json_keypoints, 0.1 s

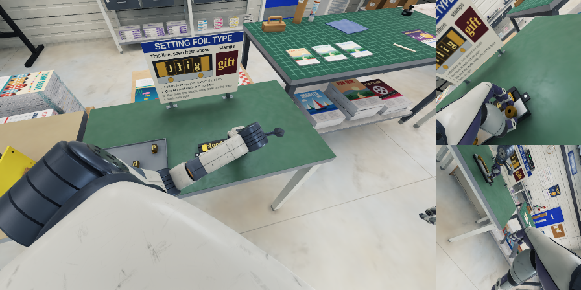R 469 -340 209, 41 -12 -91, 48 87 10, 96, tips 15 -12 123, 21 106 124, 4 106 125, -13 107 122, -28 104 102. L 511 228 51, 0 0 -100, -65 -76 0, 23, tips 15 -28 124, 24 -66 125, 6 -65 125, -10 -40 66, -21 -39 60. Base. Head 37 54. Camera 109 44 649, 47 36 -81, 60 -80 0
{"right": {"points": [420.6, -325.7, 317.4, 441.7, -390.3, 202.8, 497.0, -289.1, 214.6], "thumb": [15.0, -12.1, 123.1], "index": [21.1, 105.7, 124.2], "middle": [4.0, 106.3, 125.3], "ring": [-12.5, 106.7, 121.6], "little": [-28.1, 104.4, 102.2]}, "left": {"points": [510.7, 227.5, 171.1, 497.0, 211.5, 51.0, 524.6, 244.0, 51.1], "thumb": [15.3, -27.6, 124.1], "index": [23.8, -65.6, 125.3], "middle": [6.5, -65.1, 125.4], "ring": [-9.6, -40.0, 65.6], "little": [-21.0, -39.3, 59.6]}, "base": [0.0, 0.0, 0.000], "head": [0.646, 0.938]}

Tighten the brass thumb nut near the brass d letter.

{"right": {"points": [420.2, -325.9, 317.4, 441.3, -390.5, 202.8, 496.7, -289.2, 214.6], "thumb": [14.9, -12.0, 123.1], "index": [21.1, 105.6, 124.2]}, "left": {"points": [510.1, 227.2, 171.1, 501.9, 217.7, 51.1, 518.4, 237.1, 51.1], "thumb": [16.3, -40.0, 120.7], "index": [23.0, -59.6, 123.5], "middle": [6.0, -58.0, 122.4], "ring": [-9.6, -40.4, 63.1], "little": [-21.0, -39.3, 57.6]}, "base": [-0.1, 0.0, 0.000], "head": [0.648, 0.935]}
